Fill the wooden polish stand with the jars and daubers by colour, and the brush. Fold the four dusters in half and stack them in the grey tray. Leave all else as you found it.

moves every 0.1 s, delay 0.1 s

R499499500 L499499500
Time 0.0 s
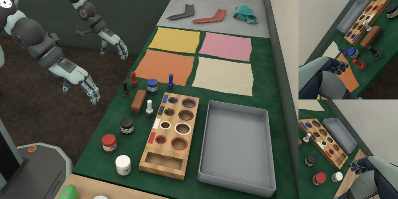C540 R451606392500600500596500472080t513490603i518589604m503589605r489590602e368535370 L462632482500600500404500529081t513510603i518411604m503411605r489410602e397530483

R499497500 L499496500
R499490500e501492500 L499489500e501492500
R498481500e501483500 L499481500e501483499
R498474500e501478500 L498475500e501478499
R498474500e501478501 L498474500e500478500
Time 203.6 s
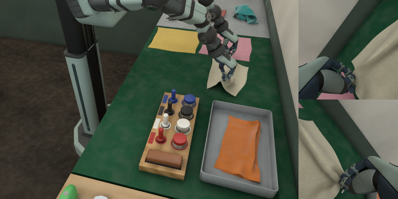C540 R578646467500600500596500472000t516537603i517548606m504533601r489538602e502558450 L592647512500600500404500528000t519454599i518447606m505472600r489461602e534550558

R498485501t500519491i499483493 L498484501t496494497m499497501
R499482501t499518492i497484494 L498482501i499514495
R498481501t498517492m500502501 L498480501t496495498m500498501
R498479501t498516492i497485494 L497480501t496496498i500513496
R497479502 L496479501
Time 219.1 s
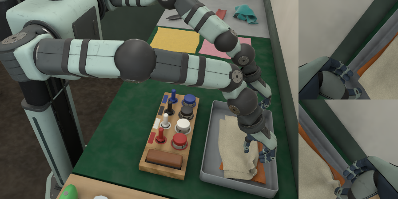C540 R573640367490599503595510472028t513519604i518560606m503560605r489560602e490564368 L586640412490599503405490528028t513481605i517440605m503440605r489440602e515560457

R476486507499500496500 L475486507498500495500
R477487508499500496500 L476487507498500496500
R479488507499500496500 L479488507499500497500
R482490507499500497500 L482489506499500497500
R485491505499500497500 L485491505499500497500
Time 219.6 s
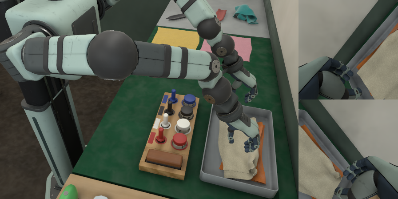C540 R561633370498600500596502471028t513519604i518560606m503560605r489560602e481553355 L575633415498600500404498529028t513481605i517440605m503440605r489440602e512543463

R488493504 L488493504500500498500
R491495503500500499500 L491495503500500498500
R493496503500500499500 L493496502
hold
hold
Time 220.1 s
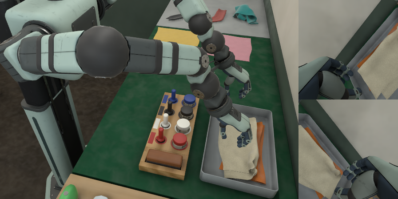C540 R557630371502600500596498471028t513519604i518560606m503560605r489560602e477550352 L570630416502600499404502529028t513481605i517440605m503440605r489440602e509537465

hold
hold
B499503500
B497509500
B495516500
B493522500
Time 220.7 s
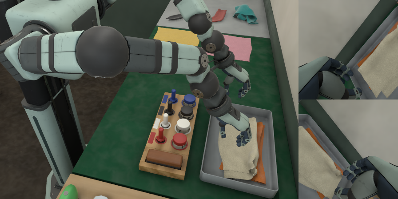C540 R557630373501600500596499471028t513519604i518560606m503560605r489560602e477549354 L570630418502600500404502529028t513481605i517440605m503440605r489440602e509537467

B491528500
R499499502 B489535500
B487540500
B485545500
B483550500
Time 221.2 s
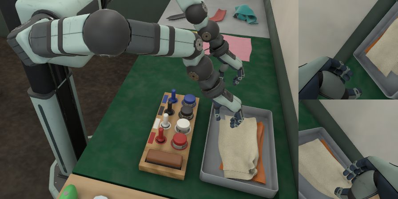C540 R557630392502600500596498471028t513519604i518560606m503560605r489560602e477549370 L570630437502600500404502529028t513481605i517440605m503440605r489440602e509537483

B482555500
B481559500
B480562500
B479564500
B478567500
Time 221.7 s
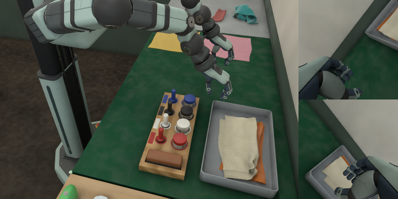C540 R556630428502600500596498471028t513519604i518560606m503560605r489560602e476549409 L570630473502600500404502529028t513481605i517440605m503440605r489440602e508537522

B477569500
B477571499
B477571500
B477571500
B477570500
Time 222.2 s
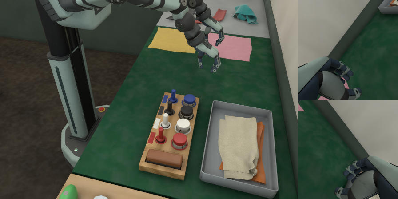C540 R556630463502600499596498471028t513519604i518560606m503560605r489560602e476549440 L569630509502600499404502529028t513481605i517440605m503440605r489440602e508537553

B478569499
B478567500
B478565500
B480562500
B481558500
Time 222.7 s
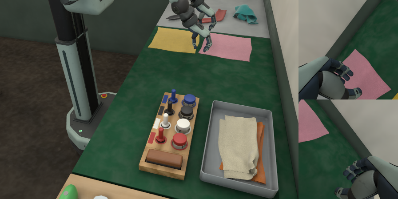C540 R555630501501600499596498471028t513519604i518560606m503560605r489560602e475549478 L569630546502600499404502529028t513481605i517440605m503440605r489440602e507537591

B482554500
B484550500
B486545500
B487539500
B489534500
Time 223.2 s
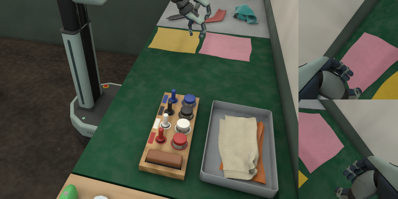C540 R555630532501600499596498471028t513519604i518560606m503560605r489560602e475549512 L569630577502600499404502529028t513481605i517440605m503440605r489440602e507537625

B491528500
B493522500
B495515500
B497509500
hold
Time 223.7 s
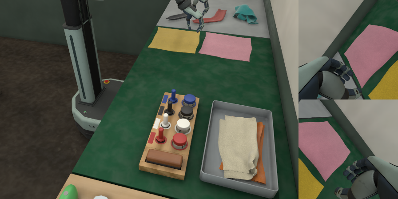C540 R555630543501600499596498471028t513519604i518560606m503560605r489560602e475549522 L569630588502600499404502529028t513481605i517440605m503440605r489440602e507537635

hold
hold
hold
hold
hold
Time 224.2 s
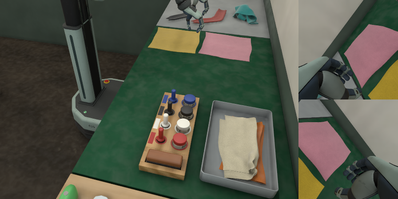C540 R555630542502600500596498471028t513519604i518560606m503560605r489560602e475549523 L568630587502600500404502529028t513481605i517440605m503440605r489440602e507537636

hold
hold
hold
Lt500502500i500497501m500499500
Lt500510501i501488502m500493501r500506498
Lt500520501i502481502m501482502r501522483
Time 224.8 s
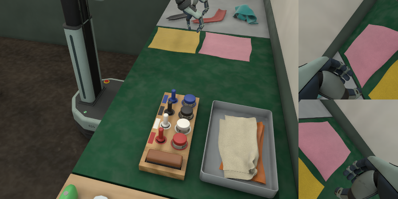C540 R555630542502600500596498471028t513519604i518560606m503560605r489560602e475549523 L569630588502600500404502529029t513481605i517440605m503440605r489440602e507537636

Lt500526499i502476499m502475501r502527464
Lt500521498i502483498m502477499r503518462
Li501490497r501505471
Lr500500488
Lr500501495
